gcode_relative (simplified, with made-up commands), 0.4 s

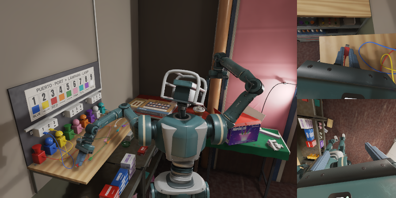R 303 -285 415, 0 0 -100, 0 -100 0, 110. L 9 602 53, -46 34 -82, 60 80 0, 16. Base. Camera -990 238 827, 94 -4 -35, -5 -100 0

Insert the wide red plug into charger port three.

T2 G91 G1 X29.7 Y-4.6 Z35.4 A0.3 B0.3 C-16.7 S0.0
